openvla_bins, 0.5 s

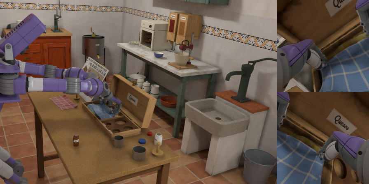R -165 139 1954, -8 93 35, 87 -11 47, 0, tips 15 34 123, 21 45 124, 6 44 124, -12 47 122. L -251 78 2096, -8 93 36, -86 11 -49, 0, tips 15 -32 124, 21 -44 123, 4 -42 123, -12 -46 122. Base. Camera 877, 8 -93 -35

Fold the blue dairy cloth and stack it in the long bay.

128 128 128 128 128 128 43 125 101 139 130 157 136 128 147 132 128 141 128 128 128 128 128 128 128 41 125 155 139 130 100 136 127 110 131 128 115 128 128 128 128
